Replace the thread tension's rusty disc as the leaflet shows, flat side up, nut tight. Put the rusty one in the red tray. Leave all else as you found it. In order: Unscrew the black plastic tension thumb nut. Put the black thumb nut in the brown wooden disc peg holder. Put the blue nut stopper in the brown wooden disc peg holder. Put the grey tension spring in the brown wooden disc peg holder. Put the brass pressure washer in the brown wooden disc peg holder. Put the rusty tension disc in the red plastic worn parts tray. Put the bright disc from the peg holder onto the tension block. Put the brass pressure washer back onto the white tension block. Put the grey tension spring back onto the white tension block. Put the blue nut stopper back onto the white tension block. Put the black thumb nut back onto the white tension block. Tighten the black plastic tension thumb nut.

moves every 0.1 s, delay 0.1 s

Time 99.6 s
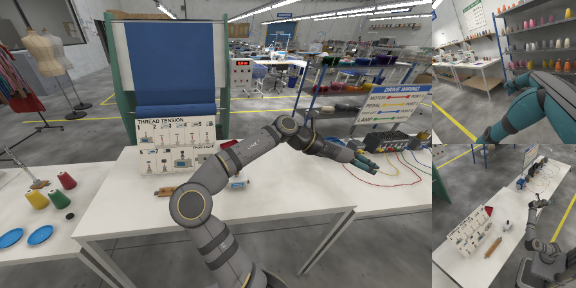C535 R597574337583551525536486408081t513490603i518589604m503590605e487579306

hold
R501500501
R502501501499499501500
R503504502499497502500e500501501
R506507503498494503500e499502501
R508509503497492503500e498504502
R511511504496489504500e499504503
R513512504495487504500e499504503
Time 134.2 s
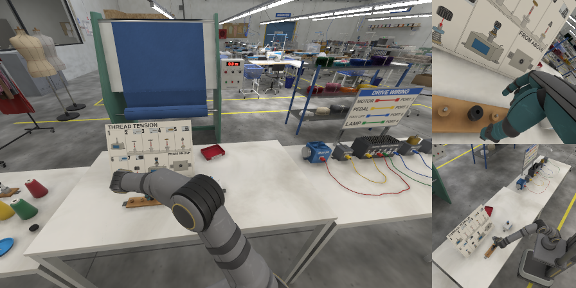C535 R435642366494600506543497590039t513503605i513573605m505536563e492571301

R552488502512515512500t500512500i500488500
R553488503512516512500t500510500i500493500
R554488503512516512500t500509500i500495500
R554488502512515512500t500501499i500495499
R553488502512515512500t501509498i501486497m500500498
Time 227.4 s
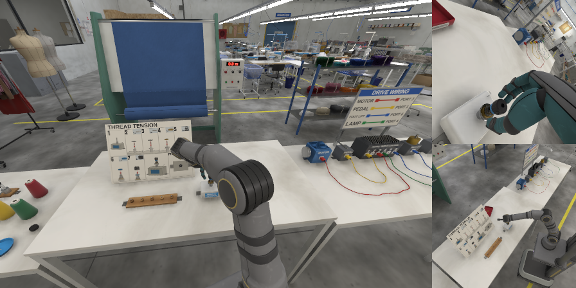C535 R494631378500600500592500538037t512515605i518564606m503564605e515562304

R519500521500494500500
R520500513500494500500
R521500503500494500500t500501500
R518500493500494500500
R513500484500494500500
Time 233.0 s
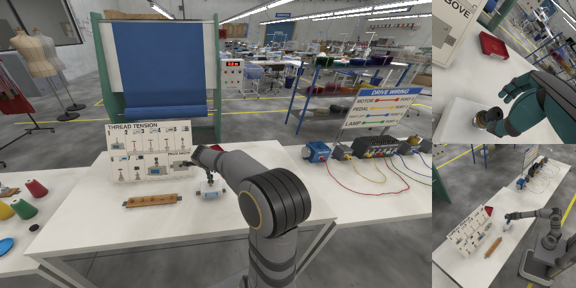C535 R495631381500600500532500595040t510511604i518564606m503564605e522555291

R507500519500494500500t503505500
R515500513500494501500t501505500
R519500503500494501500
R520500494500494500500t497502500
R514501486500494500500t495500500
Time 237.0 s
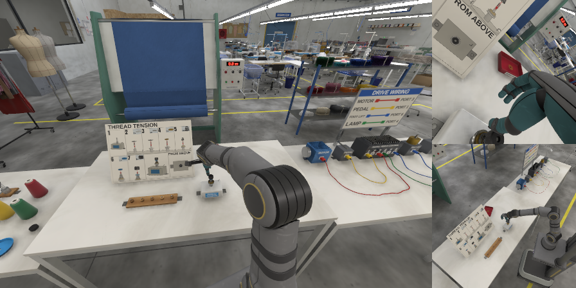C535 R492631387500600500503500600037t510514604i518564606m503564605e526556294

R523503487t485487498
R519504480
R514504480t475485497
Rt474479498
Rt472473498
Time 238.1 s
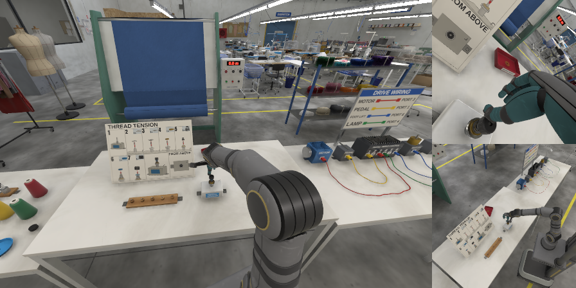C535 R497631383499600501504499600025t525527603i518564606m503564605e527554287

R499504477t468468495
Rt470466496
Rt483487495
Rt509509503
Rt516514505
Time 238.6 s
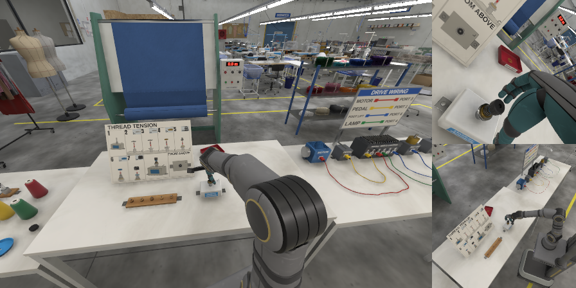C535 R495632378500600500503500600050t494501600i518564606m503564605e524553285

R500500500t514512503
hold
Rt505502500
Rt503502500i500495500m500495500
Rt502504500
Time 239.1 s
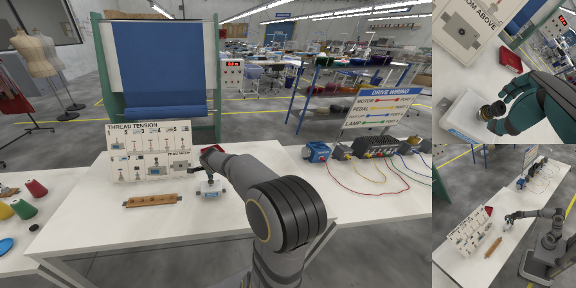C535 R495632377500600500503500600037t511514604i518564606m503564605e524553285

Ri500494500m500495500
Rt501504500i500494500m500495500
Rt500504500i500494500m500495500
Ri500494500m500495500
Rt500504500i500494500m500495500
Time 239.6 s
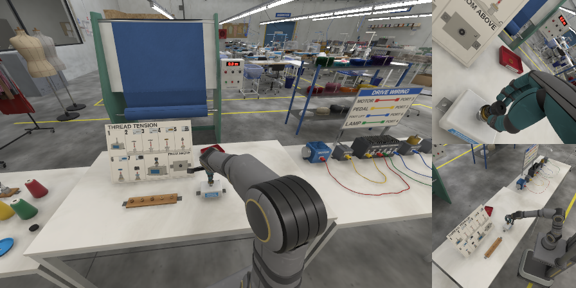C535 R495632377500600500503500600022t513520604i518555606m504555605e524553285

Ri500499500m500495500
Rt500504500m500494500
Rt500501500i500496499m500499499
Rt500506499i499491498m500497498
Rt501512497i499488497m500495498
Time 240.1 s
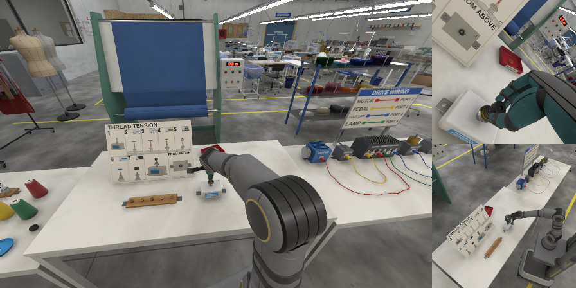C535 R494632378500600500503500600017t513523604i518552606m503552606e524553285

Rt501516495i499487495m500494497
hold
R501500499500507500500
R501500499499525500500
R501500500499543500500t501513496m501494498
R501500500500557500500
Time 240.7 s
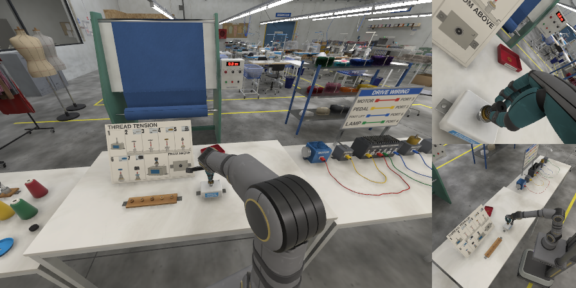C535 R494632377500600499511501599014t513525604i518551606m503552605e524554286

R501499500501564499500
R501499500501567499500
R500499499501565499500
R500500499501547499500
R500500498500526499500
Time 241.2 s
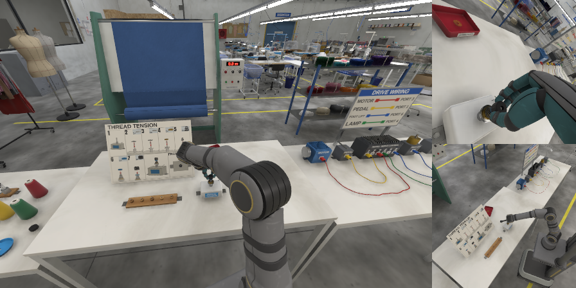C535 R495632378499600500583501555014t512525604i518551605m504553606e519560301

hold
hold
hold
Rt503513496m500492497
Rt501507498i499494498m500496498
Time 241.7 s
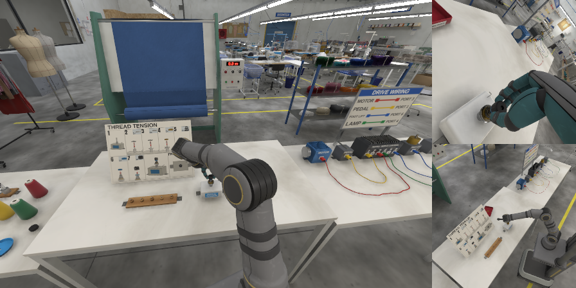C535 R495632378500600500594500535014t512525604i519551605m504552606e517563306

Rt499500500i500499500m501500500
Rt500499500i500501500m500501500
Rt500499500i500501500m500502500
Rt500498500i500501500m500502500
Rt500497500i500502500m500503500
Rt500494500i499508499m500507500
Rt500496501i499509499
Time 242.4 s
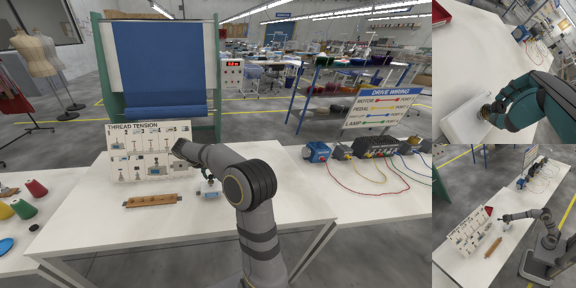C535 R495632377500600500594501535022t512521604i519556606m504557606e517563306

Rt501497500i499506499
Ri499501500
R500499501500488500500
R500499501500467500500m500500499
R501499500500448500500
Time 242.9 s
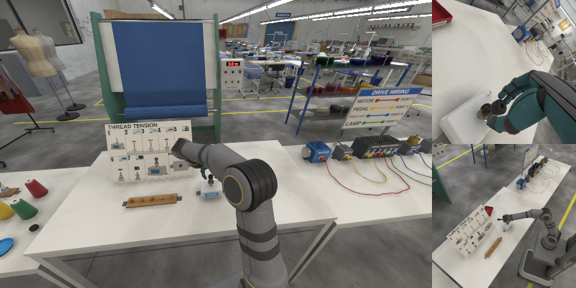C535 R494632377500600500593501538032t513517604i518562605m504562606e517562305

R501499500500437500500
R501500499500435500500
R500500499500435500500
R501500500501444501500
R501498501502463501500
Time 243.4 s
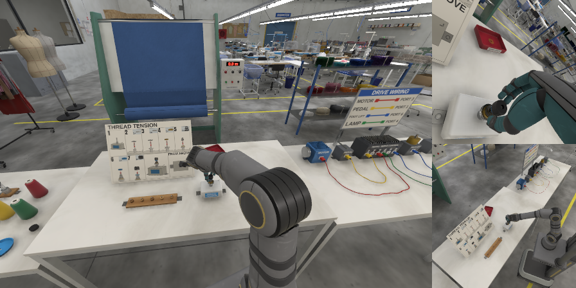C535 R494632377500600498525502597032t513517604i517562605m504562605e524554287

hold
hold
R500500501
hold
Rt500501500i500498500m500499500
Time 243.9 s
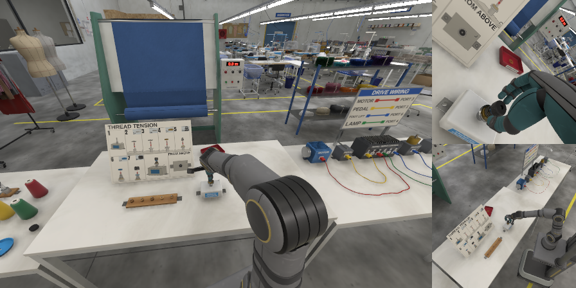C535 R494632377500600500502500600032t513517604i517562605m504562605e525553285

Rt500504500i500495500m500496500
hold
Ri500495500m500496500
Rt500503500i500495500m500496500
Ri500495500m500496500
Rt500503500i500495500m500496500
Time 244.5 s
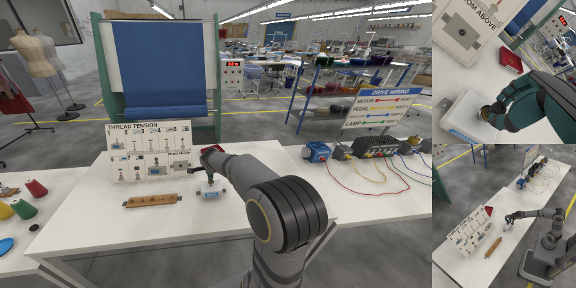C535 R494632377500600500502500600022t513521604i517555605m504557605e525553285

Rt500503501i500500499m500496501
Rt500499500i500500499m500496500
Rt500501500i500497500m499500500
Rt500507498i500492499m500499499
Rt500510498i500491498m500498499
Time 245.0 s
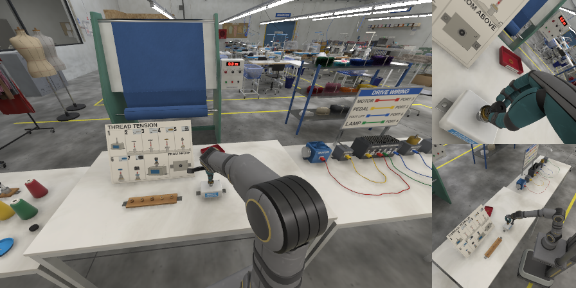C535 R494632378500600500502500600018t513522605i518554605m504553606e525553285

R501500500500501500500t500510497m500497498
R501500500499515500500t501510497i499492497m500496498
R501500500499534500500
R501500500500551500500t500510497i499491497
R501500501501562499500t501511497i499490497m500495498
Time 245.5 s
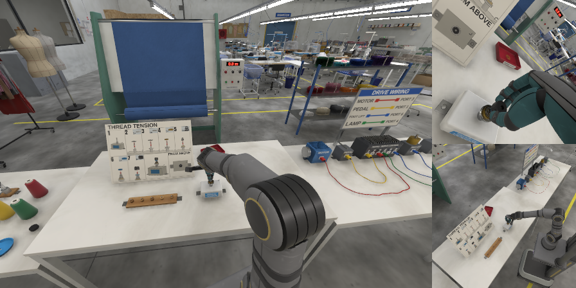C535 R494632377499600499517501599015t513525604i518552605m503553605e524554286

R501499500501567499500t503512496i499489496m500494498
R501499500500569499500t504513496i499488496
R501499499500557498500t505513496i499489496
R501500498500536498500t506514496
hold
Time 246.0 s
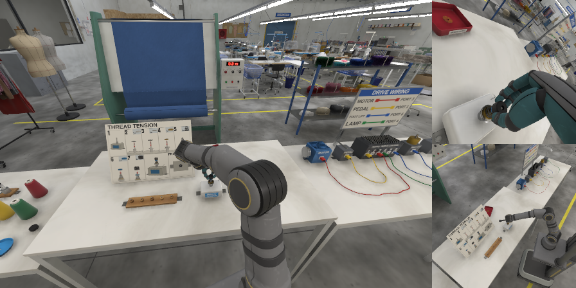C535 R494632378499600500588501548014t509525604i519551605m503553605e519561303

hold
Rt508514496
hold
Rt507510497i498492497m501495498
Rt502504499i499497499m500498499
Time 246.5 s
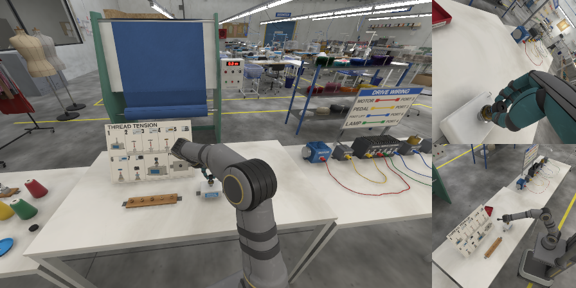C535 R495632378500600500594500535014t510525604i519551605m503553605e517563306

Rt499500500i500501500m500501500
Rt500499500m500501500
R500499499t500498500i500501500m500502500
Rt500497500i500501500m500502500
Rt501494500i500506500m500506500
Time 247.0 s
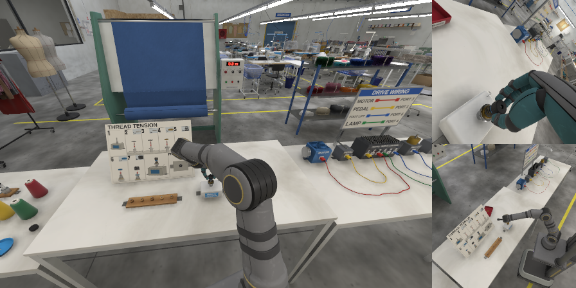C535 R495632377500600500594500535018t509524604i519554606m503555605e517563306

Rt502493500i499511499m500507500
Rt503494501i498511499m500506500
Ri499505500
Ri499500500
Rt501500500
